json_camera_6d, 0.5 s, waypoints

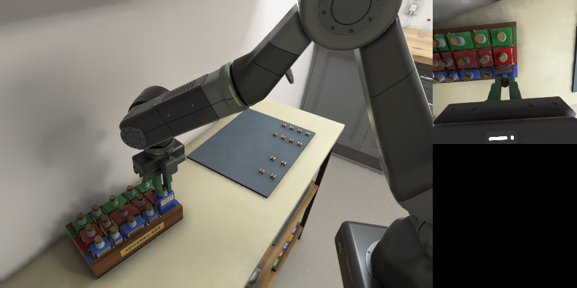R -130 109 695, -3 79 61, 71 -41 57, 14. Base. Camera 638, 4 -79 -61
{"arm": {"position": [-0.130, 0.109, 0.695], "rotation": [-0.704, -0.451, 0.549, 0.709, -0.408, 0.575], "gripper": 0.014}, "base": [0.000, 0.000, 0.000]}

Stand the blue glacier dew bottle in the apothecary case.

{"arm": {"position": [-0.132, 0.138, 0.718], "rotation": [-0.704, -0.452, 0.548, 0.709, -0.408, 0.575], "gripper": 0.025}, "base": [0.000, 0.000, 0.000]}
